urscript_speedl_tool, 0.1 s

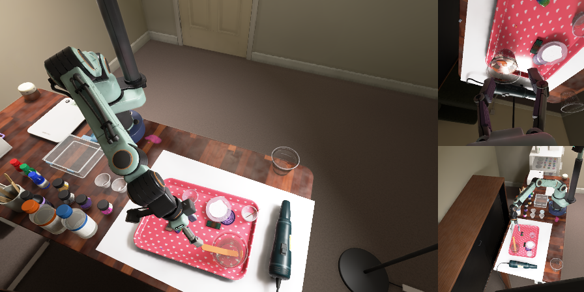R -49 532 173, 33 94 -3, -29 13 95, 50. Camera 696, 1 79 62, 100 -1 0

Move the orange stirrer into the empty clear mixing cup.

speedl(in_tool([0.006, -0.030, 0.023, 0.05, -0.05, 0.14]), a=5)
rq_move(117)
